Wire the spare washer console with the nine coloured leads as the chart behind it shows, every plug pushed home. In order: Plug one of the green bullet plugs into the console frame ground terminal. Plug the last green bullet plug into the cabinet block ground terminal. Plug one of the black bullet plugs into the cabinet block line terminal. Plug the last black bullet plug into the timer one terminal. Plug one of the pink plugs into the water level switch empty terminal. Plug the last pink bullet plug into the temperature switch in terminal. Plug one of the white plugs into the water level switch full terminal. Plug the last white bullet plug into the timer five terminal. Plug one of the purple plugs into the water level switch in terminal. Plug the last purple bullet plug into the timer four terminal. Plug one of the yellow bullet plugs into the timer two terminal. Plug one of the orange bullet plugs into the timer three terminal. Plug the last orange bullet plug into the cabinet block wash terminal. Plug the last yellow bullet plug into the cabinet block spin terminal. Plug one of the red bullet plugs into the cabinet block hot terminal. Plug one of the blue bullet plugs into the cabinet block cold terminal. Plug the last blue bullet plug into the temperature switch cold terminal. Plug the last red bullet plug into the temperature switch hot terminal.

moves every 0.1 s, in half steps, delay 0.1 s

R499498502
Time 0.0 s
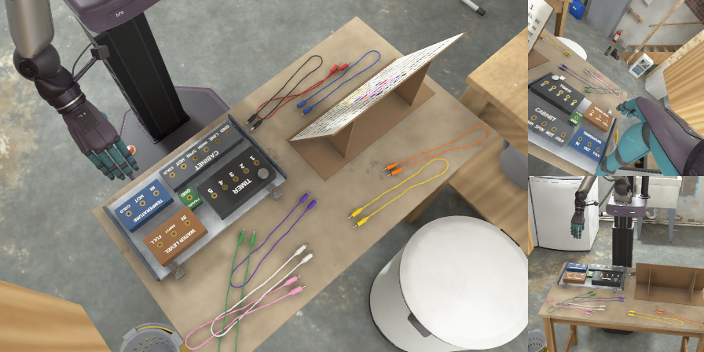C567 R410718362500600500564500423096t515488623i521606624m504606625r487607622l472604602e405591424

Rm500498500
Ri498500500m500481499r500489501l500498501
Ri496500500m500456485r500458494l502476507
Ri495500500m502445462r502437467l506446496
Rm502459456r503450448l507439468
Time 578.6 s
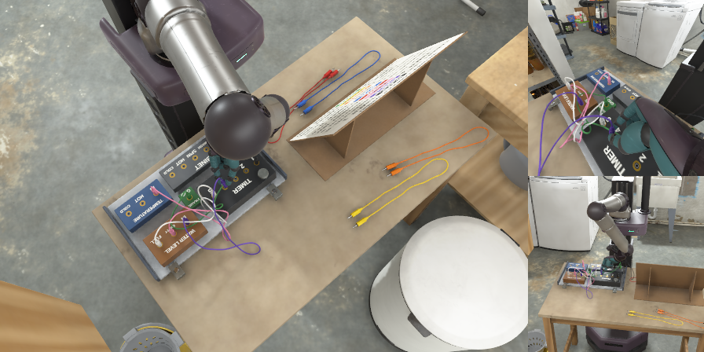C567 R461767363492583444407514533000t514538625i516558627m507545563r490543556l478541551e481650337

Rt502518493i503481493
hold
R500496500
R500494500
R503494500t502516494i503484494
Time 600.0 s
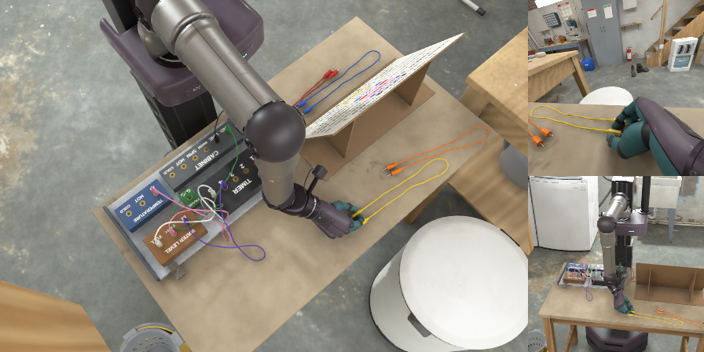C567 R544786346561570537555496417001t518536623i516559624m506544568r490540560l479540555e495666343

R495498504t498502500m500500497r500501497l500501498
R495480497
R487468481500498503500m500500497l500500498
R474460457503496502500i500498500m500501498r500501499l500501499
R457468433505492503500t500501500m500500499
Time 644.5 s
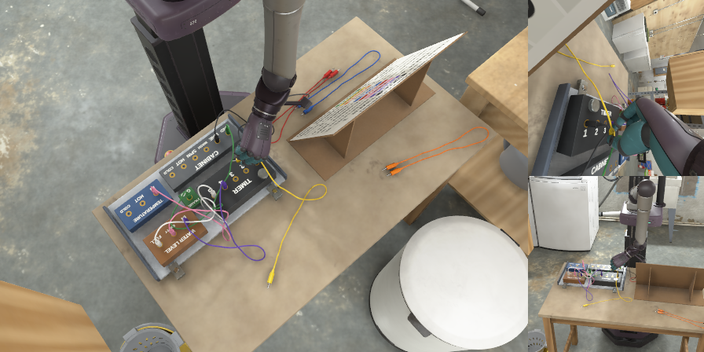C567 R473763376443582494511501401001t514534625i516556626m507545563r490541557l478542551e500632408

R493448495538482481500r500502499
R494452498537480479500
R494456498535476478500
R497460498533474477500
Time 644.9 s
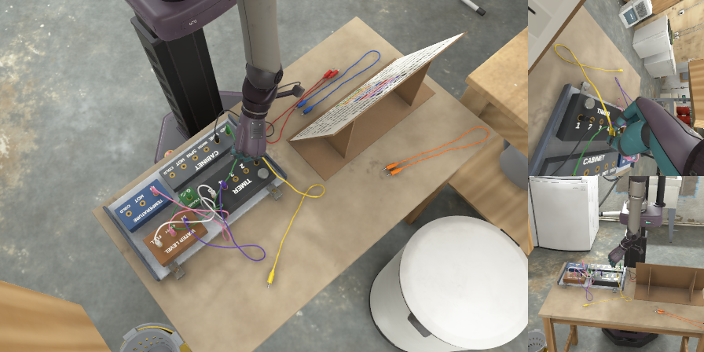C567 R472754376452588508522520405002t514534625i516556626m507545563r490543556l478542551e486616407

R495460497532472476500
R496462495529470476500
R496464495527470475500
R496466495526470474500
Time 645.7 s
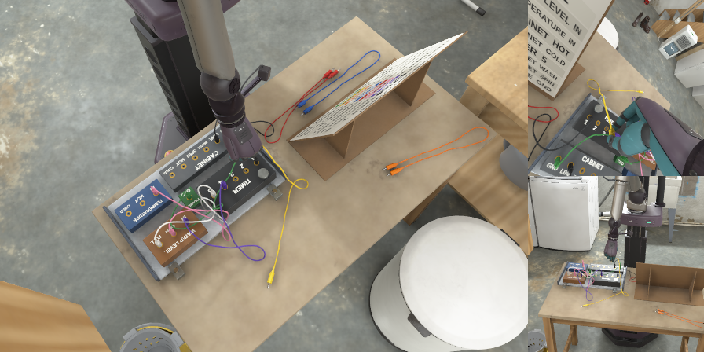C567 R473744374473593524560536429002t514534625i516556626m507545563r490543556l478542551e460602407

R498510486519472467500
R497522490520474465500
R497528493519474462500
R496530495519478462500
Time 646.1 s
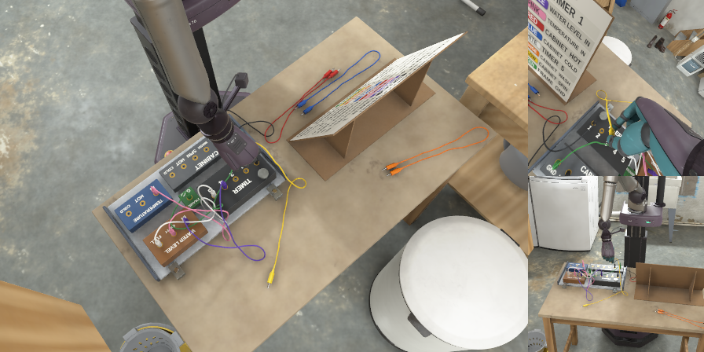C567 R473746372486594532577531444002t514534625i516556626m507545563r490543556l478542551e445606398

R496530495519480462500
R495530497521482461500
R495532497521484461500
R492536497523486460500
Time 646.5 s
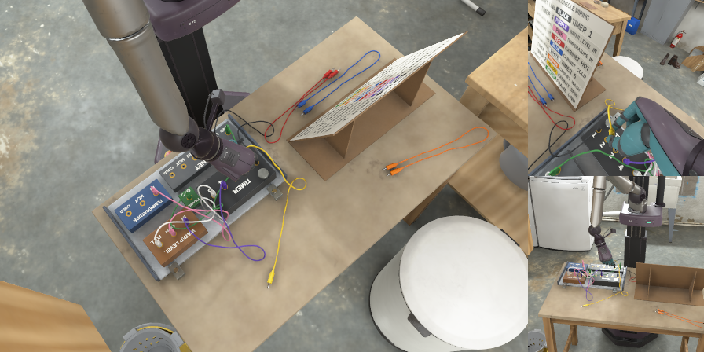C567 R474751371502591542589518457002t514534625i516556626m507545563r490543556l478542551e432617388

R494538498523488460500e453596452
R494544498523492465500
R496552499517494473500
R497556500512498484500
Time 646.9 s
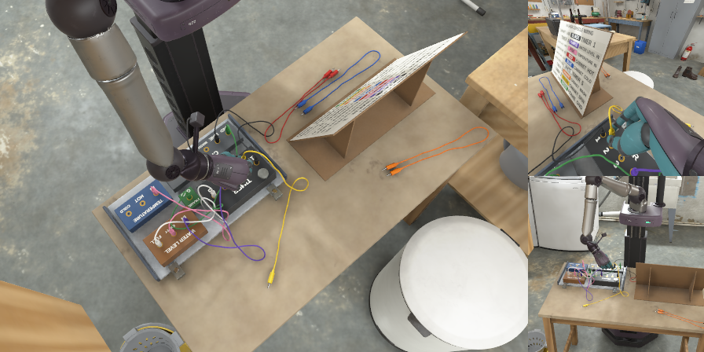C567 R473757371518582554594503465002t514534625i516556626m507545563r490543556l478542551e423632380

R499552502506498492500
R500538503502500497500
hold
R500508503
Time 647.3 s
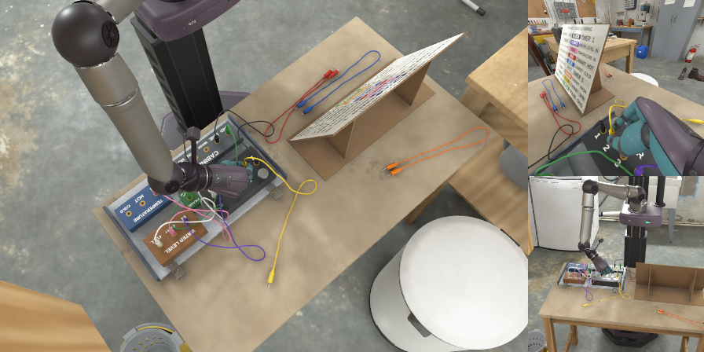C567 R473765371521579557594499466002t514534625i516556626m507545563r490543556l478542551e421644376

hold
hold
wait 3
R502498504
hold
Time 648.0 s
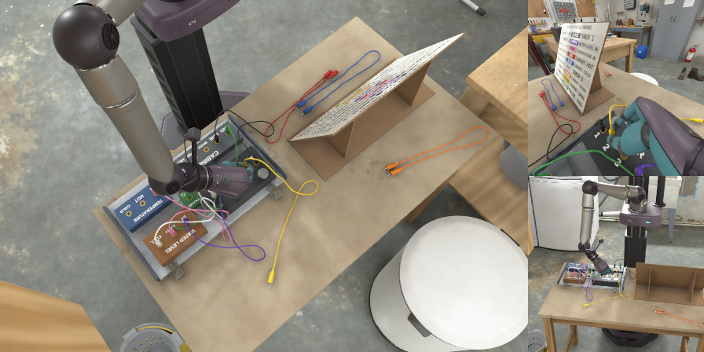C567 R473766371521579557594499466002t514534625i516556626m507545563r490543556l478542551e420645376

hold
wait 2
R499504504496500499500
R499510504493500500500
R499510504
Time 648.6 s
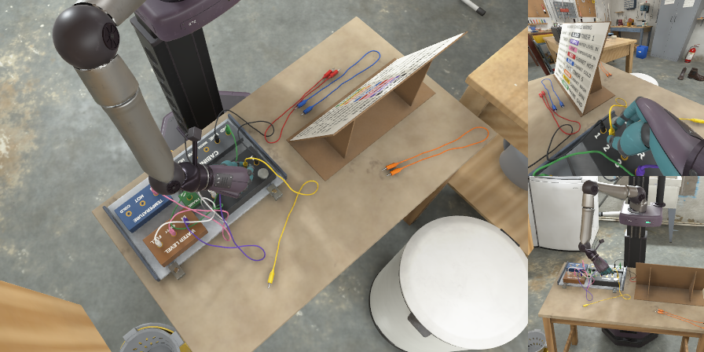C567 R474766371521579557594499466002t514534625i516556626m507545563r490543556l478542551e420645376

R499508502
R499506502
hold
hold
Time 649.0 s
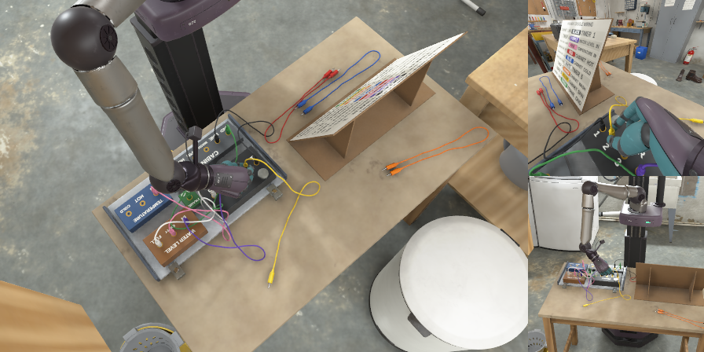C567 R474768371522581555594498466002t514534625i516556626m507545563r490543556l478542551e419646376

hold
hold
R500502503
R500504503
hold
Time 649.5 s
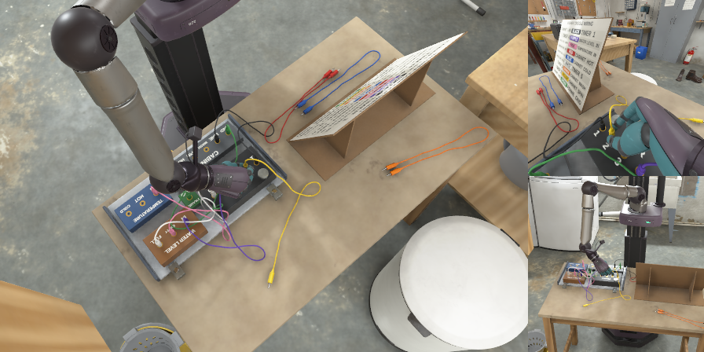C567 R474768371521581555594498466002t515534625i516556626m507545563r490543556l478542551e419646376

hold
hold
R499496502
R500494503
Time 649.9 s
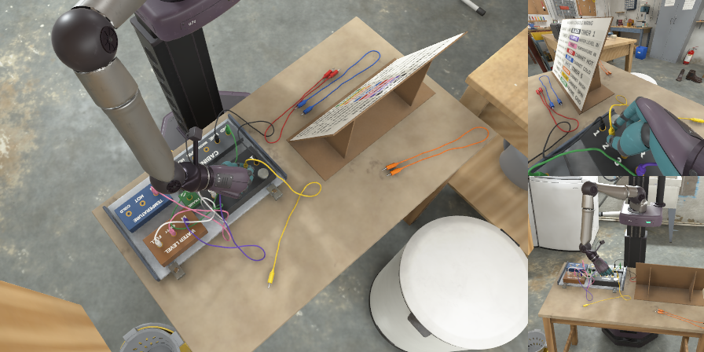C567 R474768371522581555594498466002t515534625i516555626m507545563r490543556l478542551e419647376

R499494504
R501496506
R501498506
R501502506
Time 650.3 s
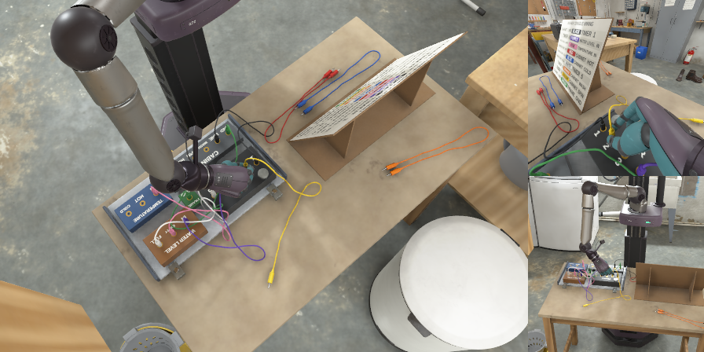C567 R474768372521581555594498466002t514534625i516556626m507545563r490543556l478542551e419646376

R500504503
R500504503
hold
hold
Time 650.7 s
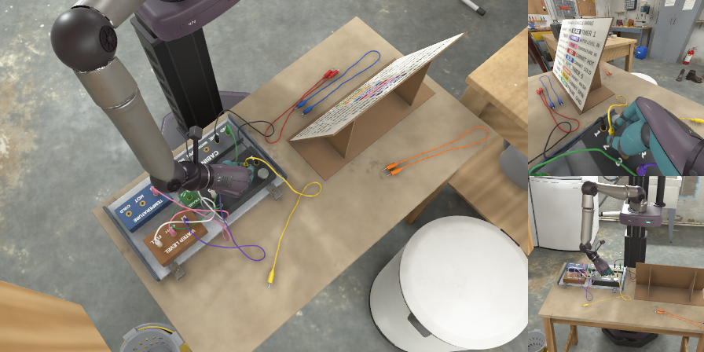C567 R474768372522581555594498466002t515534625i516556626m507545563r490543556l478542551e419647376

hold
R500498503
R499494502
R498494499
R498494496
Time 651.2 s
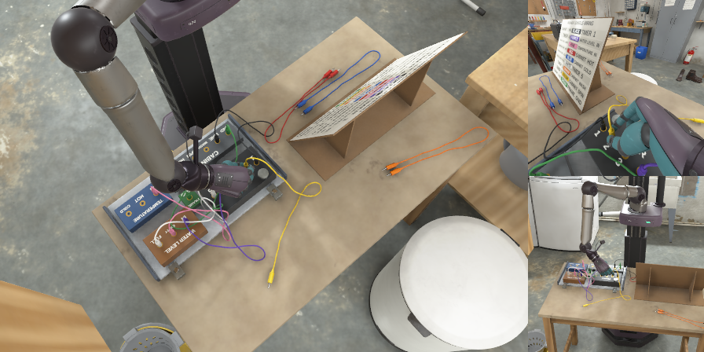C567 R474768372521581555594498466002t515534625i516556626m507545563r490543556l478542551e419646376

R498498496
R498502499
R499504502
R499506502
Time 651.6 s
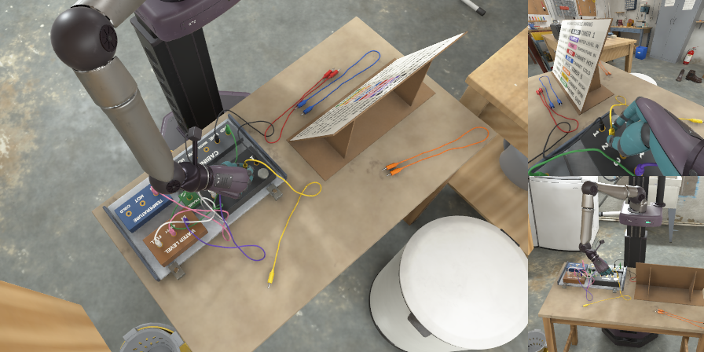C567 R474768371522581555594498466002t514534625i516556626m507545563r490543556l478542551e419646376

hold
hold
hold
R500496503
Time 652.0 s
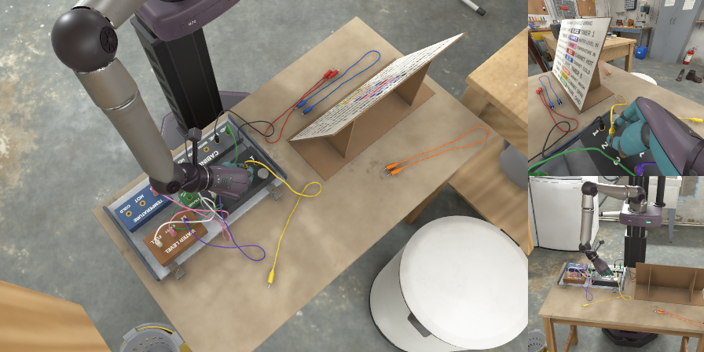C567 R473768371522581555594498466002t515534625i516556626m507545563r490543556l478542551e419647376

R500494503
R502492504
R507494505
R505498503
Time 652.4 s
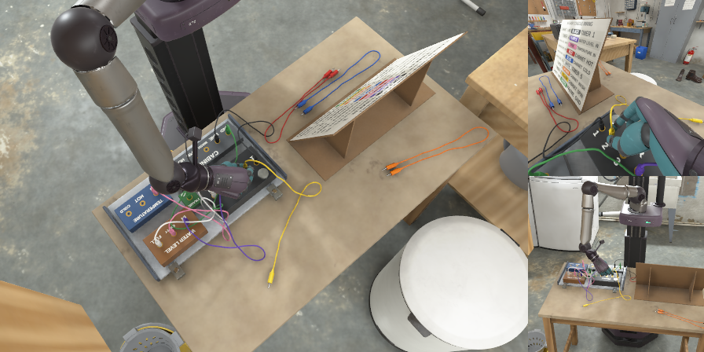C567 R474768371521581555594498466002t515534625i516556626m507545563r490543556l478542551e419646376

R503502502
R502504501
R500506503
hold
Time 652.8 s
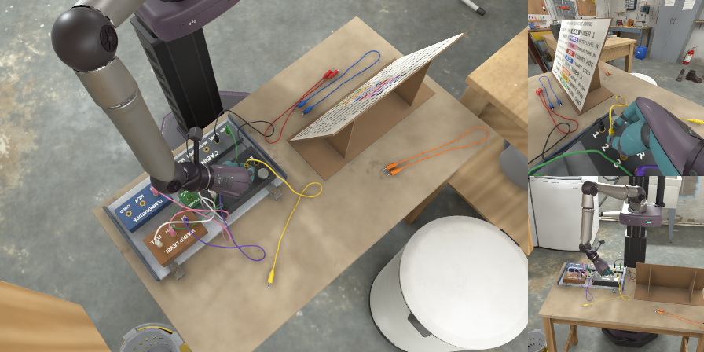C567 R474768371522581555594498466002t515534625i516556626m507545563r490543556l478542551e419646376

hold
hold
R500496503
R500494503
R495492504
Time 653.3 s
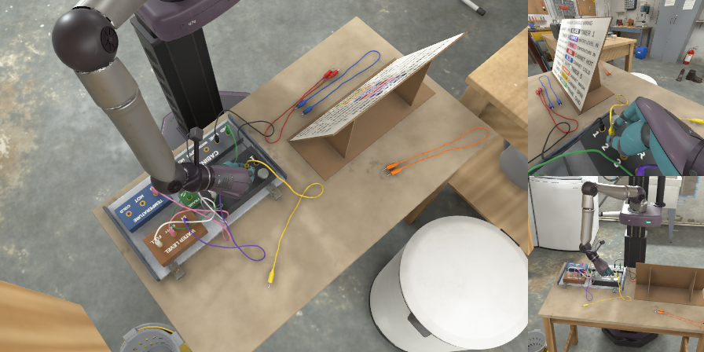C567 R474768371521581555594498466002t515534625i516556626m507545563r490543556l478542551e419647376

R491494506t499511497m500500501r500500501
R491498506
R494502505
R498504503
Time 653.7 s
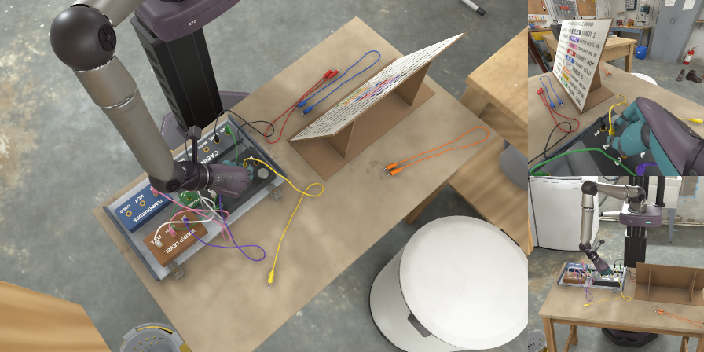C567 R473767371521581555594498466002t514534625i516556626m507545563r490543556l478542551e419646376

R499506502
R499504502
hold
hold
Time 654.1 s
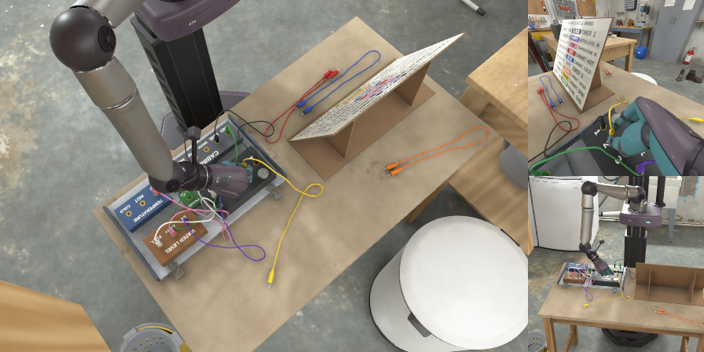C567 R473768372522581555594498466002t513534625i516555626m507545563r490543557l478542551e418647376

R499496502
R499490502
hold
R500492503t503511497
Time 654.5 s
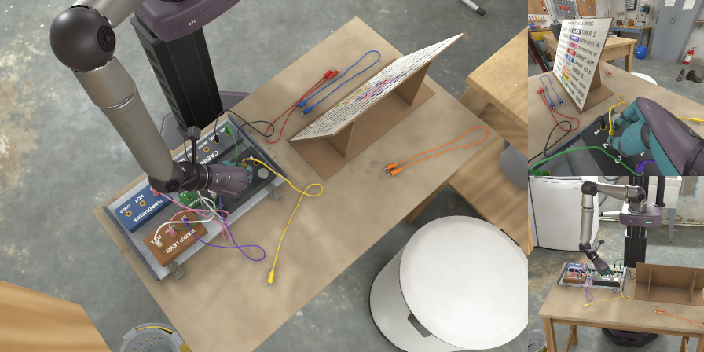C567 R473768371521581555594498466002t513534625i516555626m507545563r490543557l478542551e418646376

R500496503
hold
hold
R500486503
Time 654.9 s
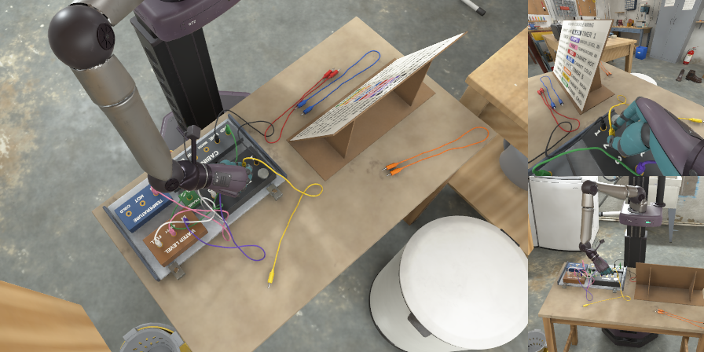C567 R473767372522581555594498466002t514534625i516555626m507545563r490543557l478542551e418646376

R500476503
R499466502e509468509
R499464502
R499472502
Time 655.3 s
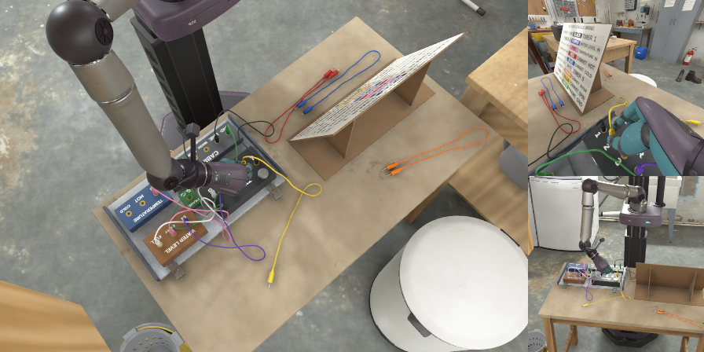C567 R473764372522581555594498466002t514534625i516555626m507545563r490543557l478542551e419643377

R500484503
hold
hold
hold
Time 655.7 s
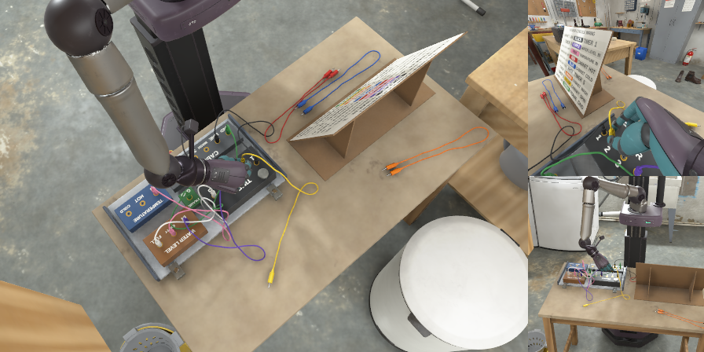C567 R473761372521581555594498466002t514534625i516555626m507545563r490543557l478542551e420640378

R502508501
R502518501
R504524501
R504526501
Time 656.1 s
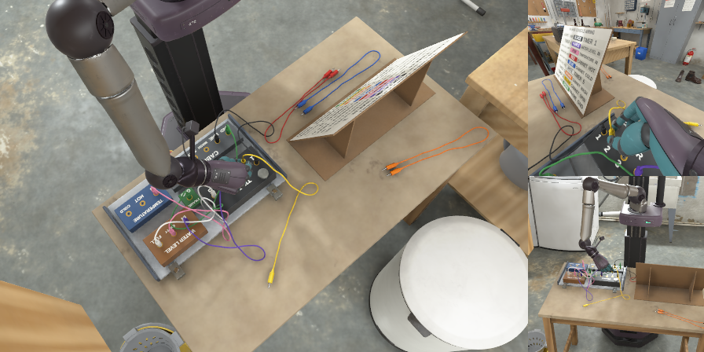C567 R473762371522581555594498466002t514534625i516555626m507545563r490543557l478542551e420641378

R504526501
R503524500
R503518500
R502512501
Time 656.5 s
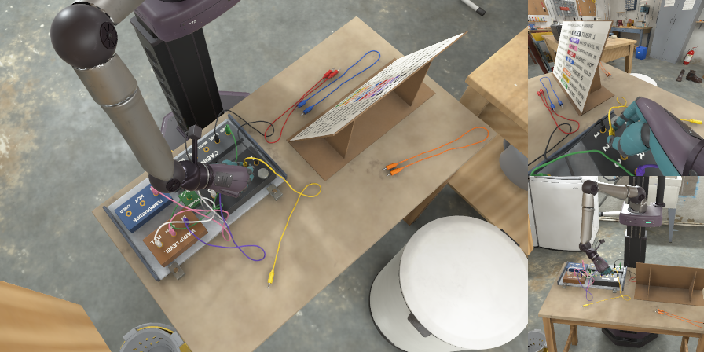C567 R474767371522581555594498466002t514534625i516555626m507545563r490543557l478542551e420645376

R502508501
hold
hold
hold
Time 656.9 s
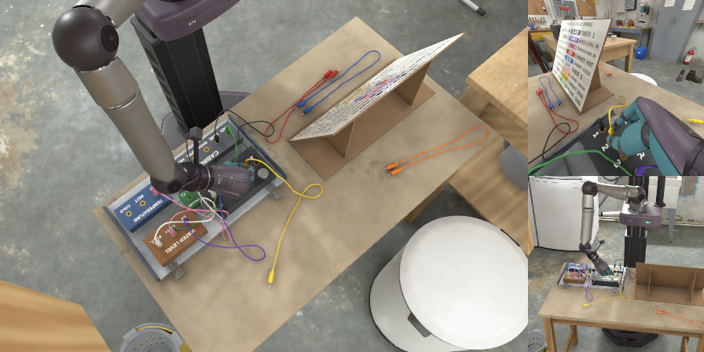C567 R474768371522581555594498466002t515534625i516555626m507545563r490543557l478542551e420646376

hold
hold
R500504503
hold
hold
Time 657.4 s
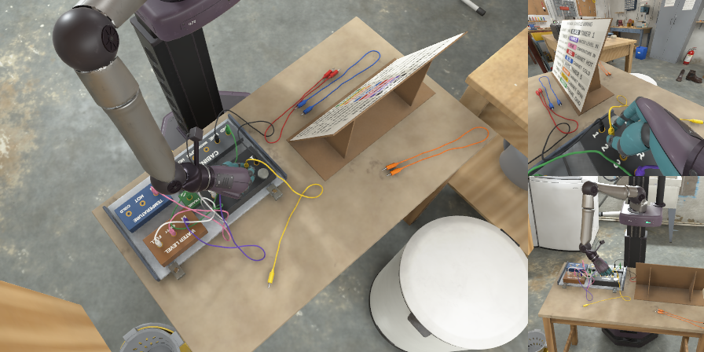C567 R474768371522581555594498466002t516534625i516555626m507545564r490543557l478542551e420647376

R497504505
R494504505
hold
hold
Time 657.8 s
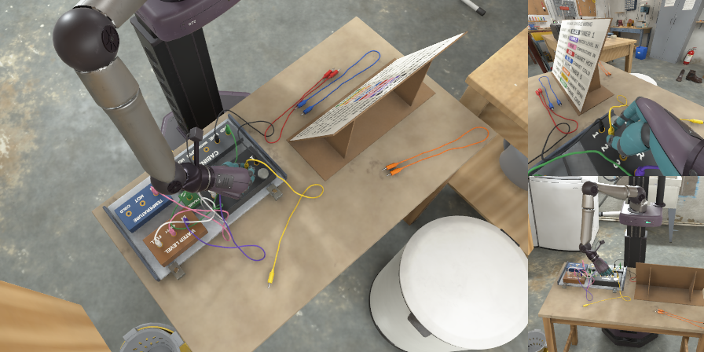C567 R474768371522581555594498466002t516534625i516555626m507545564r490543557l478542551e420647376

R499504504
hold
hold
hold
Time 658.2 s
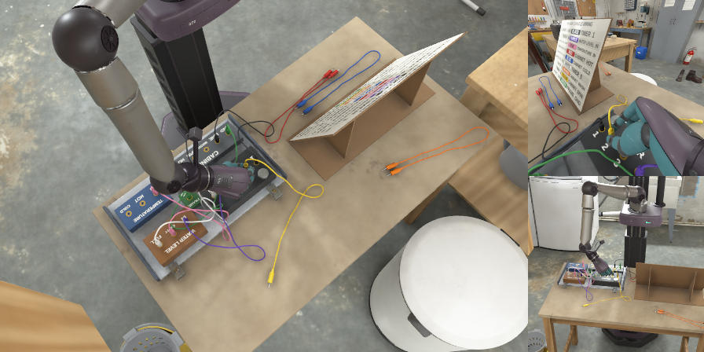C567 R474768371522581555594498466002t516534625i516555626m507545564r490543557l478542551e420647376

hold
R501504506
hold
R500504507t499511497
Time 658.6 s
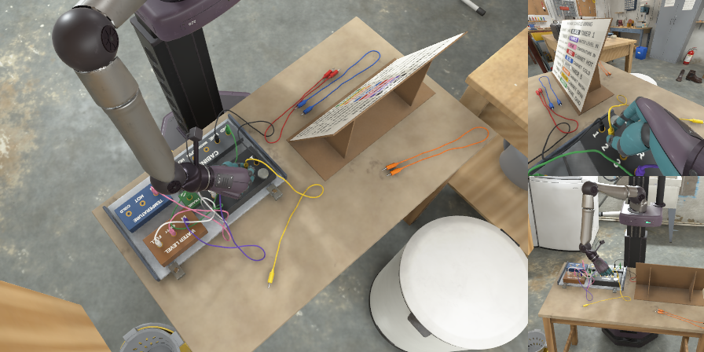C567 R474768371522581555594498466002t516534625i516555626m507545564r490543557l478542551e420647376

hold
R499504502
R497504498
hold
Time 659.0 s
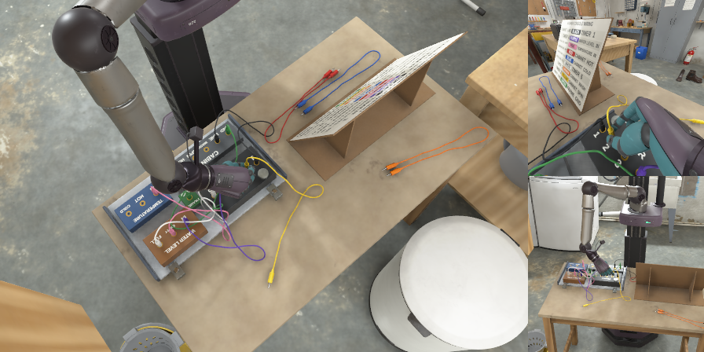C567 R474768371522581555594498466002t516534625i516555626m507545564r490543557l478542551e420647376

hold
hold
R498504506
hold
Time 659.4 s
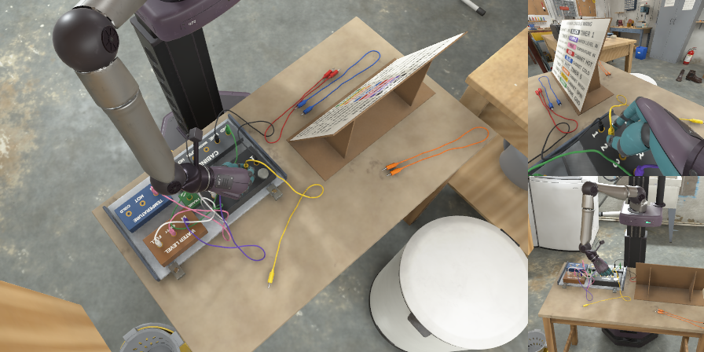C567 R474768371522581555594498466002t516534625i516555626m507545564r490543557l478542551e420647376

hold
R499502504
hold
hold
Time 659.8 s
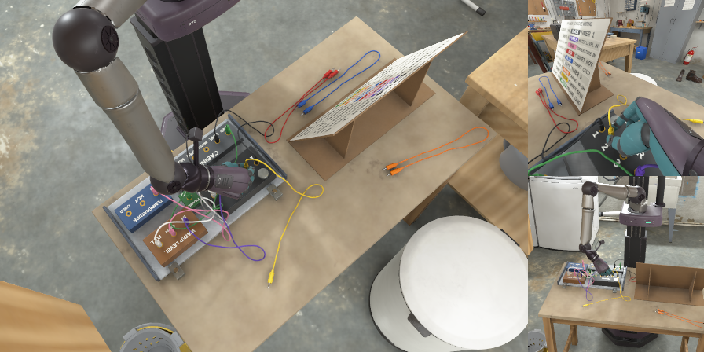C567 R474768371522581555594498466002t516534625i516555626m507545564r490543557l478542551e420647376

R499496504t498511497
R499492504
R499490504
hold
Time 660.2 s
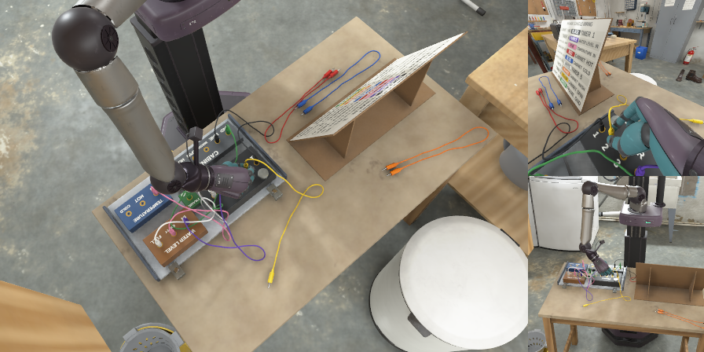C567 R474767371521581555594498466002t514534625i516555626m507545564r490543557l478542551e420646376

hold
Rt503509498i502492498r500499500l501500501
Rt503507498i501493498m500499502r500499502l501499502
Rm500499503l501499503
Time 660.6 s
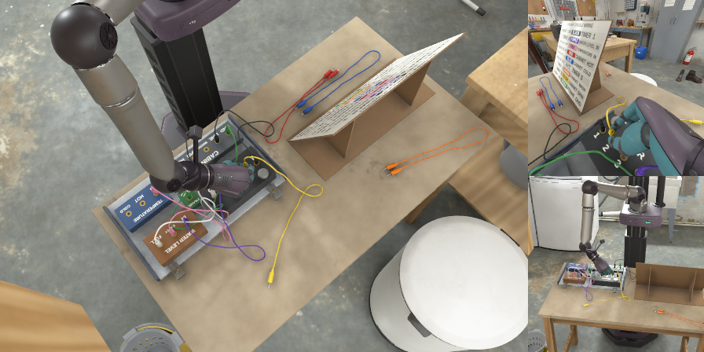C567 R474767371522581555594498466001t512534625i516556626m507545564r490543557l478541551e420645376

Rm500499503r500499503
hold
R499500502503498500500
R496502502508498499500
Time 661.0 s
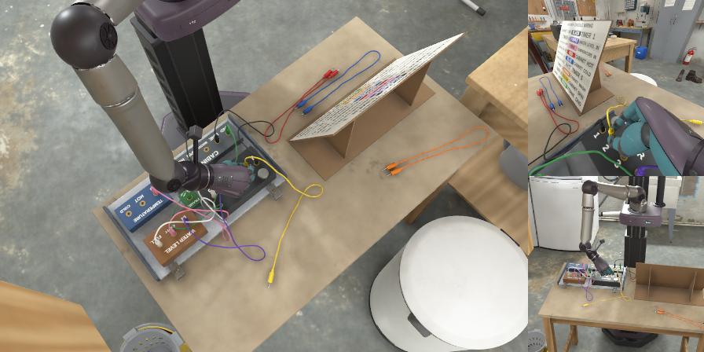C567 R474767371522581555594498466001t513534625i516556626m507544567r490542560l479540554e420645376

R494504501513498499500
R496506502
R499506502
hold
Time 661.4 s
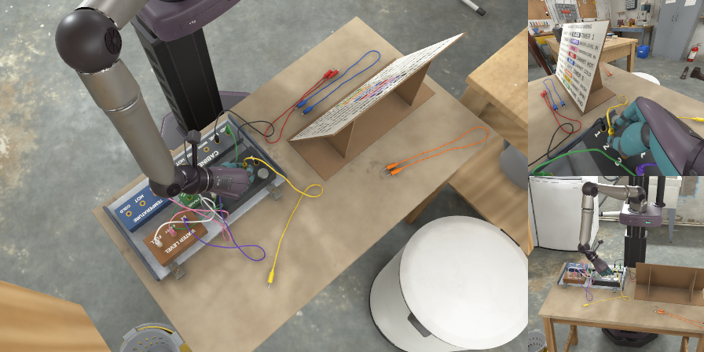C567 R473767371521578559594500467001t513533625i516556626m507544567r490542560l479540554e421647375

R499504502
hold
hold
hold
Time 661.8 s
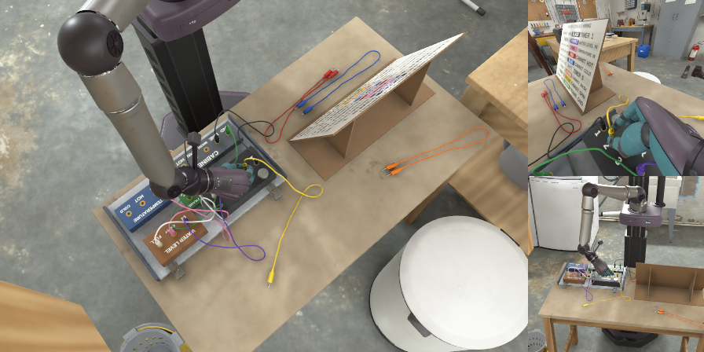C567 R473768371521577560594500467001t514533625i516556626m507544567r490542560l479540554e421648375

R500500503
R500502503
hold
hold
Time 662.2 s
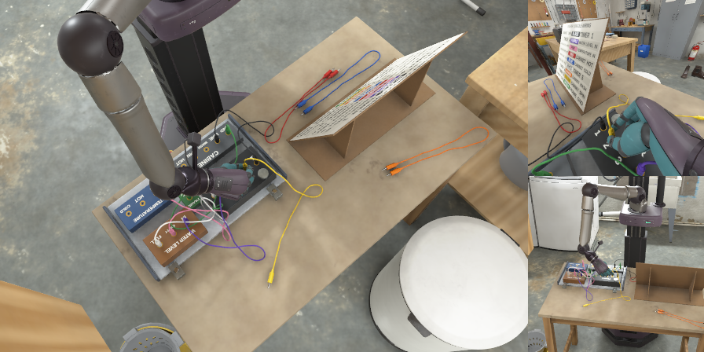C567 R473768371521577560594500467001t514533625i516556626m507544567r490542560l479540554e421649375

hold
R502500501
R503502502
hold
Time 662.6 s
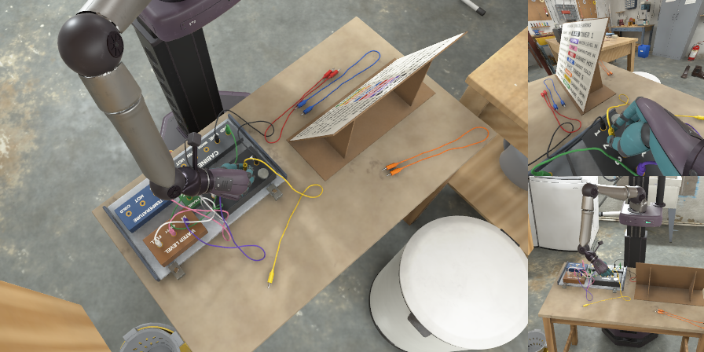C567 R473768371521577560594500467001t514533625i516556626m507544567r490542560l479540554e421649375

R502502501
R498500503
R495500504t501509498i501491497
Rr500500499
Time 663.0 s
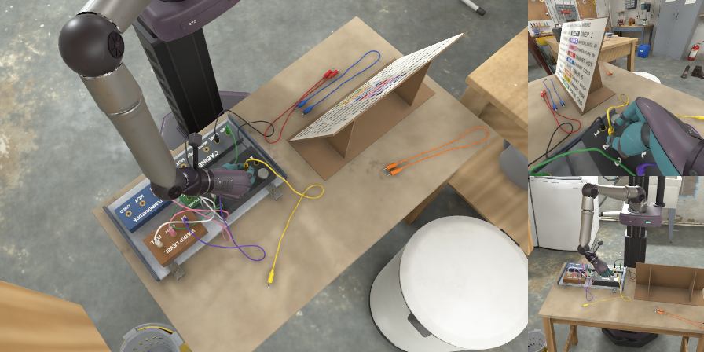C567 R474769371521577560594500467001t515534625i516556627m507544567r490542560l479540554e421649375

Rt502510497i502490496m500500499l500500499
Rt502511497i502489496m500501498r500501498
R502500501t501510497i501490497l500501498
Rt501507498i501493498l500501500
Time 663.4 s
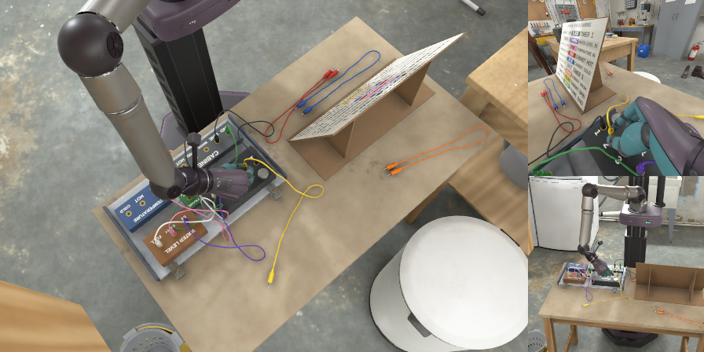C567 R473769371521577560594500467001t515534625i516556626m507544566r490542559l479540553e421649375

Rm500499501r500499501l500500501
R500500503m500499502
Rr500499502
hold
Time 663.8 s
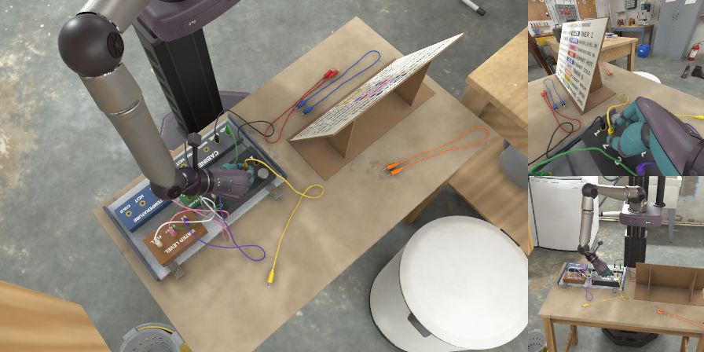C567 R473769371521577560594500467001t515533625i516556626m507544566r490542559l478541554e421649375

hold
hold
R500502503
hold
hold
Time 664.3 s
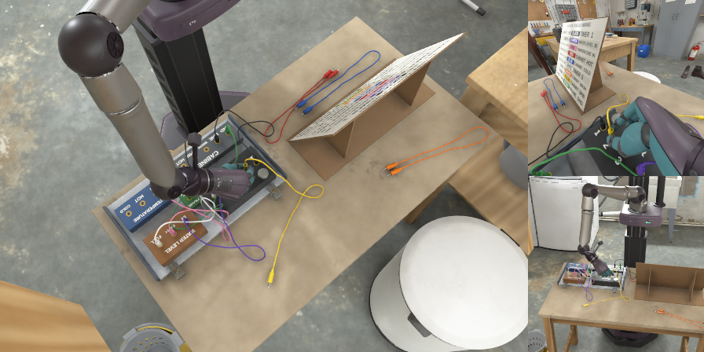C567 R474769371521577560594500467001t515534625i516556626m507544567r490541560l478541554e421649375

hold
R499500502t500509498i501491497
R499498502t500510498i502490497r500501499
Rt500511497i502489496m500501499r500501498l501500499
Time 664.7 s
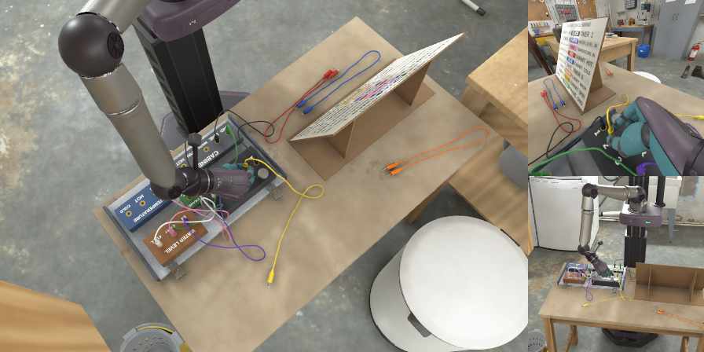C567 R474769371521577560594500467001t515533625i516555626m507544567r490541560l478541554e421649375

Rm500501498
Rt500510497i501490497r499500498l500501498
Rt501507498i501493498r499500499l500501500
Rm500499501r500500501l500500501
